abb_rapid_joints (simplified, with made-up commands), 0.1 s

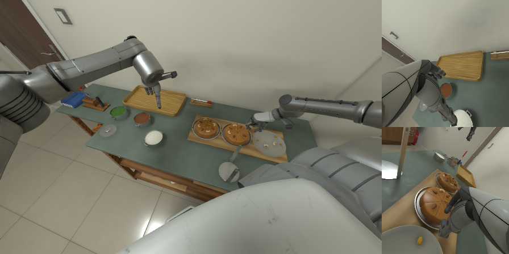R joints -29 87 -2 101 126 -38 -71, 372 -592 882, 4 3 -100, 71 70 5, 8, tips 17 34 122, 18 68 123, 7 47 80, -11 44 71. L joints 90 20 -71 76 -125 81 -104, 663 -121 1090, 0 0 -100, -100 0 0, 104, tips 9 10 133, 25 -112 135, 7 -113 135, -11 -113 131. Torso joints 811. Base. Camera 122 -39 1504, 56 -29 -78, -46 -89 0
T_ROB_R: MoveAbsJ [-28.6,87.2,-1.8,101.1,126.4,-37.8,-70.6], v10, fine, tool0;
T_ROB_R: g_MoveTo 7.7;
T_ROB_R: Set_thumb [16.9,33.8,122.1];
T_ROB_R: Set_index [18.4,68.0,123.3];
T_ROB_R: Set_middle [7.0,47.4,80.4];
T_ROB_R: Set_ring [-10.7,43.6,71.0];
T_ROB_L: MoveAbsJ [89.7,20.2,-71.3,76.1,-125.4,81.3,-104.5], v10, fine, tool0;
T_ROB_L: g_MoveTo 103.7;
T_ROB_L: Set_thumb [8.8,9.9,133.1];
T_ROB_L: Set_index [24.9,-112.5,134.8];
T_ROB_L: Set_middle [6.5,-112.6,135.3];
T_ROB_L: Set_ring [-11.4,-113.2,131.3];
Set_torso [810.9];
Set_base [0.0,0.0,0.0];

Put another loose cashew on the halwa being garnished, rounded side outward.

T_ROB_R: MoveAbsJ [-40.6,86.8,7.0,99.3,130.5,-35.2,-71.6], v500, fine, tool0;
T_ROB_R: g_MoveTo 7.6;
T_ROB_R: Set_thumb [17.2,33.8,122.1];
T_ROB_R: Set_index [18.4,67.9,123.2];
T_ROB_R: Set_middle [6.9,47.4,80.5];
T_ROB_R: Set_ring [-10.7,43.6,70.7];
Set_base [0.1,0.1,0.0];
